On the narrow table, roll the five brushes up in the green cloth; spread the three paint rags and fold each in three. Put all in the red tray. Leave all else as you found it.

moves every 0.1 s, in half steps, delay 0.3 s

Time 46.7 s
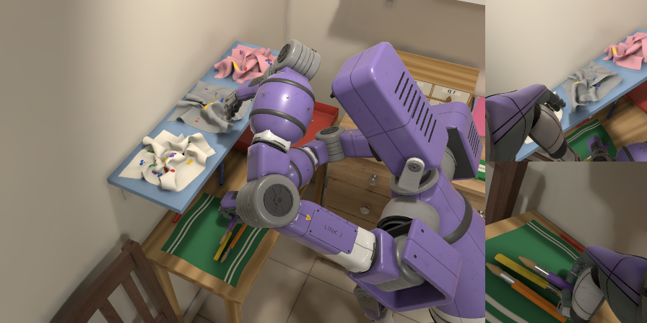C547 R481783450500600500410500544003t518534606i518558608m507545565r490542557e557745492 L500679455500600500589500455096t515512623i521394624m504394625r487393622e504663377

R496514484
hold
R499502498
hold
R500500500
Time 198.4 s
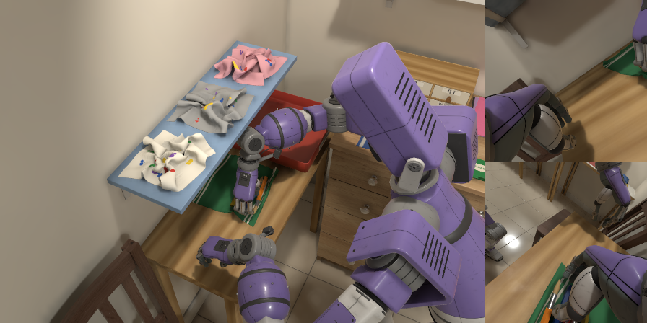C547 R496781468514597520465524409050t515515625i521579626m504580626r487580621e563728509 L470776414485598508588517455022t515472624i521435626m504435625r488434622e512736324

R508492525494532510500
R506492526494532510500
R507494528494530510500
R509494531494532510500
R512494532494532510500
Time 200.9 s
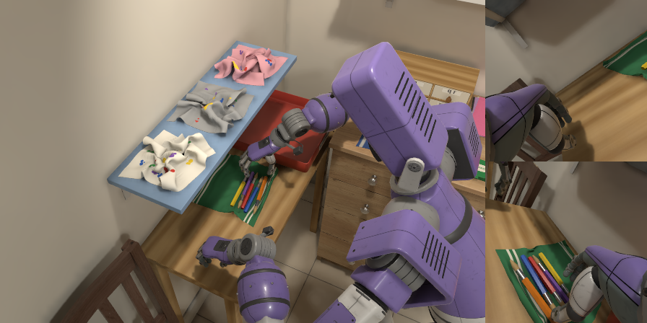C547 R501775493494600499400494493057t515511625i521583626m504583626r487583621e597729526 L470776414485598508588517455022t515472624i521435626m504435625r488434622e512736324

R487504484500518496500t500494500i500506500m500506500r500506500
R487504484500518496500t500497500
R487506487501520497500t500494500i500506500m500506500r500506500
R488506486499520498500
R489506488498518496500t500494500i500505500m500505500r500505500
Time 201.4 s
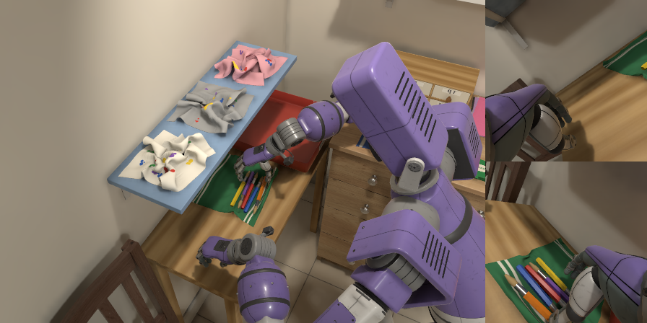C547 R497776489497600500401497511073t515503625i521591626m504591626r487591622e590733523 L470776414484598508588517455022t515472624i521435626m504435625r488434622e512736324

R489506488500518496500i500504500m500504500r500504500
R489506488501518497500t500495500i500505500m500505500r500505500
R492506488501518497500
R495512491499512498500
R497520495e496502496
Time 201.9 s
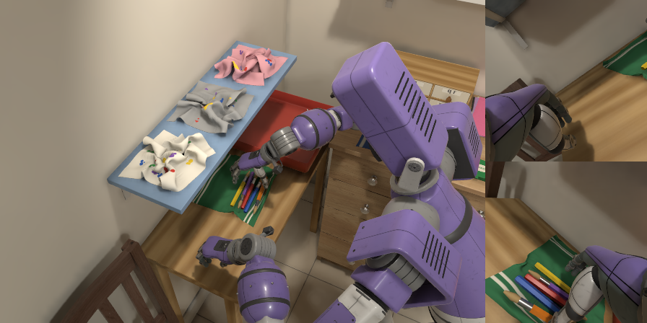C547 R494778485500600500404500529088t515495625i521599626m504598626r487599622e583736519 L470776414485598508588517455022t515472624i521435626m504435625r488434622e512736324

R498524496
R496526497
R498530496
R499528498
R499516498
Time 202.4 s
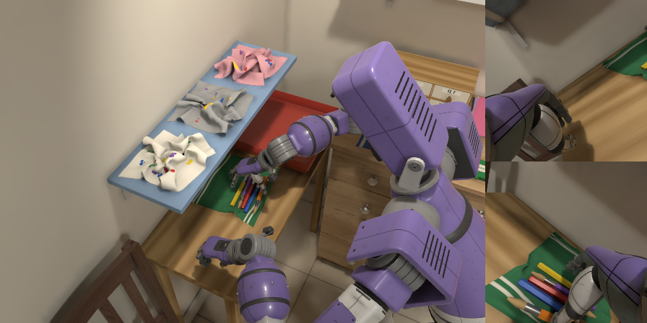C547 R493782483501600499407501536094t515492624i522601626m504601626r487601622e579738516 L470776414484598508588517455022t515472624i521435626m504435625r488434622e512736324

hold
hold
hold
R498500501t500503500i499498500m500498500r500498500
R496500502t500505500m500496500r500496500
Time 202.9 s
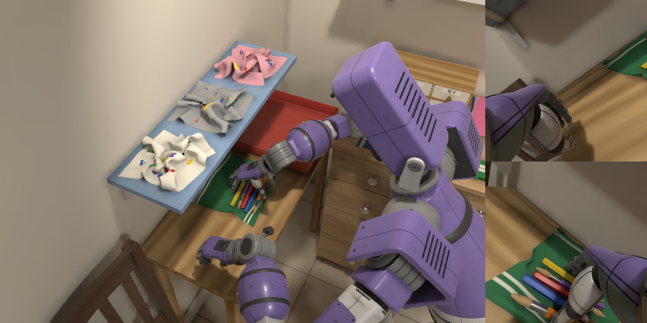C547 R493787483501600499407501536094t515492624i522601626m504601626r487601622e580740515 L470776414485598508588517455022t515472624i521435626m504435625r488434622e512736324

R495500503i500497500
R495500503i500501500m500501500r500496500
R495500503t500506501i500497500m500499500r500496500
R496500502t500504500m500496499r500496500
R496500502m500496500
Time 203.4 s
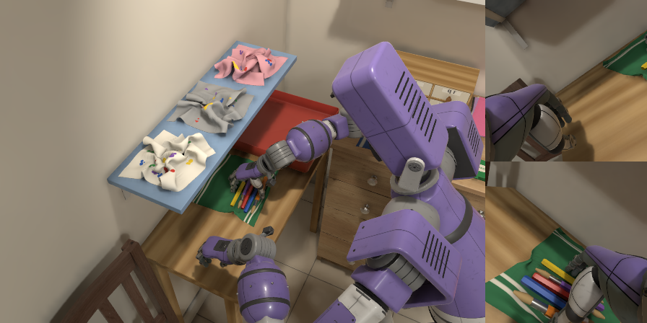C547 R492787483501600499407501536086t515497624i521598626m504597626r487598622e579740515 L470776414485598508588517455022t515472624i521435626m504435625r488434622e512736324

R495500503t500503500i500498500m500495500r500496500
R494500501t500503500i500498499m500495500r500497500
R496500500t500504500i500498500m500495500r500496500
R496500502i500497500m500496500
R495500503t500504500i500496500m500496500r500496500
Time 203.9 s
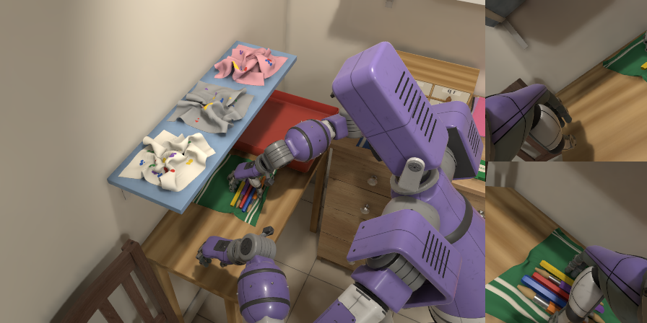C547 R491787484501600499407501536077t515502625i521594626m504593626r487591622e579740515 L470776414485598508588517455022t515472624i521435626m504435625r488434622e512736324

R495500503
R496500500t499500500i500497500m500496500r500496500
R496500500t500499500i500496500
R495500503t500499500m501500500
Ri500496500m500501500
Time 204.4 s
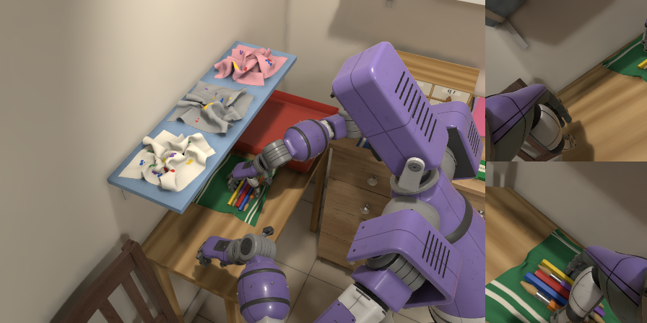C547 R489787484501600499407501536067t515506625i521589626m504587625r487586622e578740514 L470776414485598508588517455022t515472624i521435626m504435625r488434622e512736324

Rt500503500i501500500m500499500r500497500
Rt500506500i500499500m500497500
Rt500506500
Rt500506500i500497500m500497499r500498500
Ri500496500r500497500
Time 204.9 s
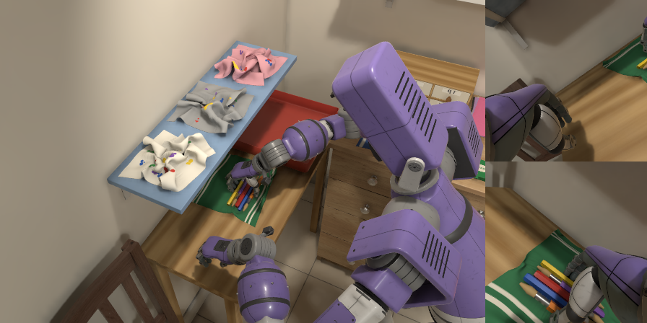C547 R489787484501600499407501536066t515505624i521586626m504585626r487583622e577740514 L470776414485598508588517455022t515472624i521435626m504435625r488434622e512736324

Rt500506500m500497500
Rt500506500i500497500m500498500r500502500
R500500500t500501500i500501500m500501500r500504500
Rt500499500i500501500r500504500
hold
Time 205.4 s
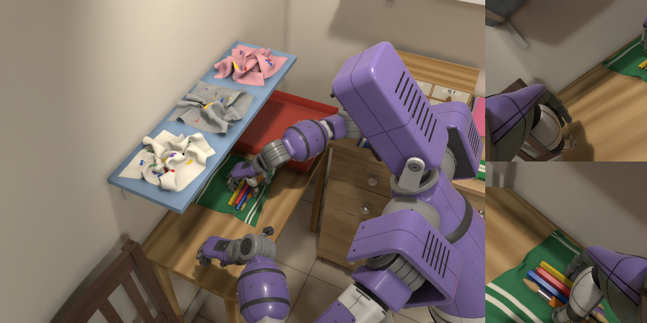C547 R489787484501600499407501536058t515510624i521583626m504582625r487580622e577740514 L470776414485598508588517455022t515472624i521435626m504435625r488434622e512736324

hold
hold
hold
hold
R498500501t500502500i500498500m500498500r500498500
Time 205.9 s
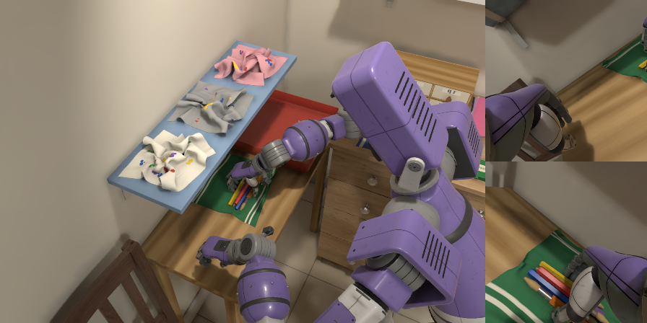C547 R489787484501600499407501536058t515511624i521583626m504583625r487584622e577740514 L470776414485598508588517455022t515472624i521435626m504435625r488434622e512736324

R497500504t500504500m500499500r500496500
R497500504t500502500m500498500r500498500
R497500504t500502500m500499500r500496500
R496500504t500505500i500497500m500498500r500495500
R496500504r500496500
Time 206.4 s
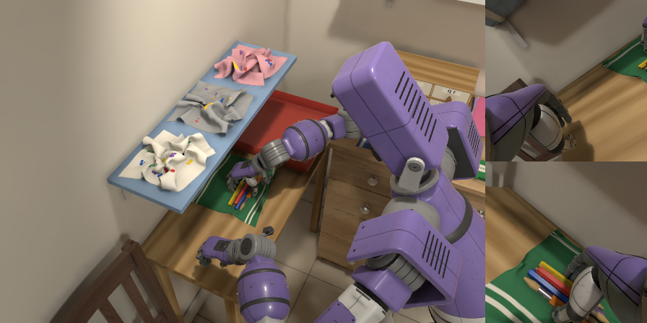C547 R488787485501600499407501536055t515512624i521582626m504582625r487581622e577740514 L470776414485598508588517455022t515472624i521435626m504435625r488434622e512736324

R497500504t500505500i500497500m500498500r500497500
R497500504t500506499i500496499m500498500
Rr500498500
Rm500498500r500499500
Ri500497500
